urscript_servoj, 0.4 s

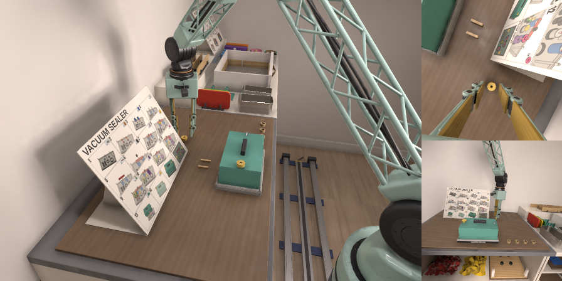R joints 36 41 93 0 46 -142, 699 -484 60, -1 0 -100, 96 28 0, 44. Torso joints 69. Base. Camera 383 480 674, 17 -82 -55, -98 -22 2
servoj([0.6257, 0.7190, 1.6299, -0.0018, 0.7989, -2.4759])
rq_move(191)
set_torso([0.069])
set_base([0.000, 0.000, 0.0000])

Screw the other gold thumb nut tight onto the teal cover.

servoj([0.6257, 0.7267, 1.6348, -0.0019, 0.7851, -2.4750])
